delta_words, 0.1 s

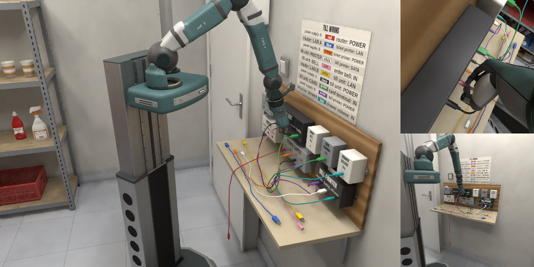R 338 595 1337, 12 77 62, 16 60 -78, 0, tips 16 38 106, 19 56 108, 6 45 63. Base. Camera 1664, -1 41 91, 100 3 0

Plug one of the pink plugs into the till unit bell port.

R right 11 up 1 away 2 tipaway 0 open 1t505520487i504480486m500500500 B500500500
